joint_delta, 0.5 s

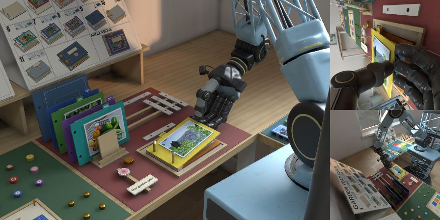R joints 11 42 -25 121 54 85 7, 498 -52 65, -11 86 -50, 6 -50 -87, 0, tips 0 3 169, 30 26 177, 0 26 177, -30 26 177. Torso joints 361. Camera -335 735 747, 68 -54 -50, -62 -78 0

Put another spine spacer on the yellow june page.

R437442508455395432433517t500480506i500499501m500499501r500499501
